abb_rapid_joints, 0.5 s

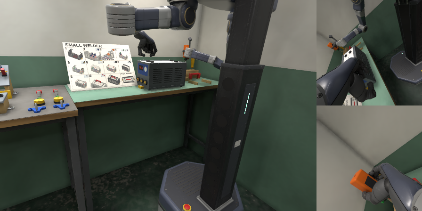R joints 45 37 -71 90 -50 -77 165, 625 -339 1057, 98 -16 -6, -16 -99 2, 36, tips 14 18 124, 21 69 126, 4 69 125, -13 69 121, -28 68 109. L joints 95 82 -80 119 121 -87 -64, 282 257 1031, 0 0 -100, 0 100 0, 16, tips 17 -25 106, 17 -69 107, 7 -43 74, -10 -41 66, -21 -39 60. Torso joints 598. Base. Camera -561 747 1104, 78 -53 -34, -55 -83 5
T_ROB_R: MoveAbsJ [45.1,37.2,-71.1,90.5,-49.5,-77.1,165.0], vmax, fine, tool0;
T_ROB_R: g_MoveTo 36.0;
T_ROB_R: Set_thumb [14.2,18.0,124.4];
T_ROB_R: Set_index [20.8,68.9,125.8];
T_ROB_R: Set_middle [3.7,69.0,125.0];
T_ROB_R: Set_ring [-12.7,69.0,120.9];
T_ROB_R: Set_little [-28.1,67.9,108.9];
T_ROB_L: MoveAbsJ [95.2,82.0,-80.2,119.3,121.2,-86.6,-64.1], vmax, fine, tool0;
T_ROB_L: g_MoveTo 15.9;
T_ROB_L: Set_thumb [17.1,-25.1,106.3];
T_ROB_L: Set_index [17.0,-68.8,107.4];
T_ROB_L: Set_middle [6.5,-43.2,73.8];
T_ROB_L: Set_ring [-9.9,-40.5,65.7];
T_ROB_L: Set_little [-21.2,-38.7,59.9];
Set_torso [598.3];
Set_base [0.0,0.0,0.0];

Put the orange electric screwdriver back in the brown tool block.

T_ROB_R: MoveAbsJ [45.1,37.0,-71.3,89.9,-49.6,-76.9,165.5], vmax, fine, tool0;
T_ROB_R: g_MoveTo 21.2;
T_ROB_R: Set_thumb [14.7,53.0,113.4];
T_ROB_R: Set_index [20.4,52.0,120.9];
T_ROB_R: Set_middle [3.9,59.7,122.0];
T_ROB_R: Set_ring [-11.7,64.3,119.6];
T_ROB_R: Set_little [-27.2,64.9,108.7];
T_ROB_L: MoveAbsJ [95.0,82.0,-80.2,119.2,121.2,-86.5,-64.1], vmax, fine, tool0;
T_ROB_L: g_MoveTo 16.1;
T_ROB_L: Set_thumb [17.0,-25.1,106.3];
T_ROB_L: Set_index [16.9,-68.9,107.3];
T_ROB_L: Set_middle [6.5,-43.5,73.6];
T_ROB_L: Set_ring [-10.0,-40.7,65.1];
T_ROB_L: Set_little [-20.9,-38.6,59.8];
Set_base [0.0,0.1,0.0];
